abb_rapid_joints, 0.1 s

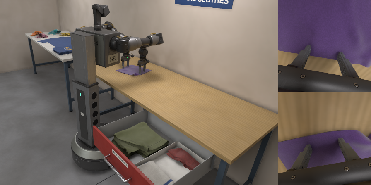R joints 93 17 -114 97 -66 1 78, 514 -142 197, 0 1 -100, -100 0 0, 67. L joints 96 7 -119 94 -61 5 86, 509 81 199, 0 0 -100, -100 -1 0, 66. Torso joints 744. Base. Camera -1178 -1366 968, 72 53 -44, 61 -79 4
T_ROB_R: MoveAbsJ [93.4,17.4,-114.1,96.7,-66.4,0.8,78.5], vmax, fine, tool0;
T_ROB_R: g_MoveTo 67.1;
T_ROB_L: MoveAbsJ [96.4,7.4,-118.9,93.7,-61.5,4.8,86.3], vmax, fine, tool0;
T_ROB_L: g_MoveTo 66.4;
Set_torso [744.0];
Set_base [0.0,0.0,0.0];

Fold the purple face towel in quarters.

T_ROB_R: MoveAbsJ [92.9,17.4,-114.2,96.3,-66.1,0.4,78.1], vmax, fine, tool0;
T_ROB_L: MoveAbsJ [96.6,6.9,-120.4,93.5,-59.9,4.9,86.5], vmax, fine, tool0;
Set_torso [738.4];
Set_base [-0.1,0.0,0.0];
